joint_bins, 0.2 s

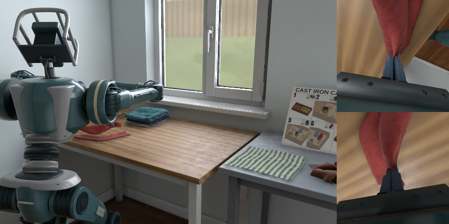R joints 89 28 -88 98 -91 91 -68, 455 -79 830, 0 0 -100, 67 75 0, 3. L joints 99 29 -100 112 93 -89 -21, 397 96 831, 3 13 -99, -98 22 0, 3. Torso joints 262. Base. Camera -1077 -688 1291, 95 18 -24, 18 -98 -1

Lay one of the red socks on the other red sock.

126 138 127 137 127 127 127 0 126 119 129 128 127 129 137 0 128 128 128 128
